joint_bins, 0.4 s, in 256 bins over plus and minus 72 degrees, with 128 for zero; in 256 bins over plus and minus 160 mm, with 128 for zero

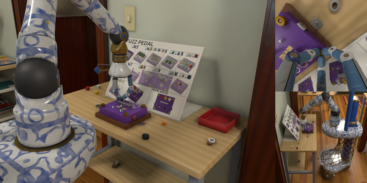R joints -50 33 -48 116 34 46 -31, 458 75 58, 0 0 -100, 98 21 0, 8, tips 0 -12 145, 11 4 145, -10 7 145. Torso joints 532. Base. Camera -272 -591 432, 74 58 -34, 62 -78 0

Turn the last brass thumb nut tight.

121 133 118 128 137 132 164 0 128 126 130 129 131 130 124 128 130 128 128 128 128
